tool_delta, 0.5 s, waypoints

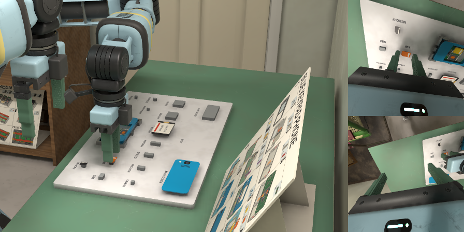R -223 449 920, 0 100 0, 25 0 97, 110. L -129 627 1107, 0 100 0, 25 0 97, 32. Base. Camera 1468, 1 44 90, 100 -1 0

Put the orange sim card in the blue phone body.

L500500510499500499500 B500500500
